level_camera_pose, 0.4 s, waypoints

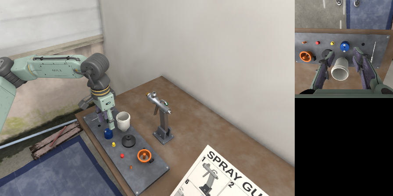R -135 534 447, 6 100 -7, -64 9 76, 54. Base. Camera 1466, 3 67 74, 100 -5 0
R466634362506600493436509576054 B500500500

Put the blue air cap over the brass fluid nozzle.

R465649360500600500439500579054
